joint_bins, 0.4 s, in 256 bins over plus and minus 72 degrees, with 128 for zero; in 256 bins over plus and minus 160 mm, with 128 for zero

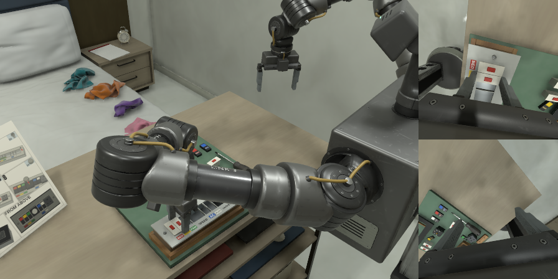R joints 137 19 -130 105 -58 37 -151, 511 -189 251, 0 0 -100, -62 -78 0, 110. L joints 114 51 -124 127 -70 3 -112, 418 347 75, 1 0 -100, 100 -7 1, 49. Torso joints 685. Base. Camera -124 779 848, 57 -58 -59, -71 -70 0

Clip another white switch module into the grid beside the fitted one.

128 128 128 128 128 128 128 255 128 128 128 127 128 129 128 148 128 128 128 128
